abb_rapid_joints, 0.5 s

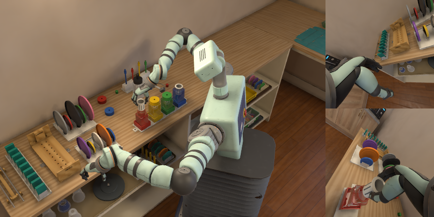R joints 107 63 -85 127 81 -69 89, 474 -56 171, 5 3 -100, 87 49 5, 31, tips 13 16 104, 21 59 106, 5 59 105. L joints 66 114 -57 111 105 -57 48, 485 465 201, 0 0 -100, -99 -14 0, 60, tips 13 -3 104, 20 -75 105, 6 -76 105. Torso joints 188. Base. Camera -23 1183 1361, 21 -70 -68, -96 -29 0
T_ROB_R: MoveAbsJ [106.6,62.9,-84.7,126.8,81.4,-69.1,88.9], vmax, fine, tool0;
T_ROB_R: g_MoveTo 30.8;
T_ROB_R: Set_thumb [13.1,15.8,104.4];
T_ROB_R: Set_index [20.7,59.1,105.6];
T_ROB_R: Set_middle [5.4,59.3,105.1];
T_ROB_L: MoveAbsJ [65.7,114.2,-57.1,111.1,104.9,-56.9,48.4], vmax, fine, tool0;
T_ROB_L: g_MoveTo 60.1;
T_ROB_L: Set_thumb [12.9,-2.7,104.4];
T_ROB_L: Set_index [20.4,-75.0,105.4];
T_ROB_L: Set_middle [5.6,-75.8,105.4];
Set_torso [188.2];
Set_base [0.0,0.0,0.0];

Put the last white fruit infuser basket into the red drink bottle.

T_ROB_R: MoveAbsJ [105.1,62.2,-85.3,127.3,78.4,-69.5,90.4], vmax, fine, tool0;
T_ROB_R: g_MoveTo 16.1;
T_ROB_R: Set_thumb [13.9,27.1,102.5];
T_ROB_R: Set_index [19.8,52.7,104.4];
T_ROB_R: Set_middle [5.2,53.6,103.4];
T_ROB_L: g_MoveTo 60.3;
T_ROB_L: Set_thumb [12.9,-2.4,104.5];
T_ROB_L: Set_index [20.4,-75.2,105.4];
T_ROB_L: Set_middle [5.5,-76.3,105.4];
Set_base [0.1,0.1,0.0];
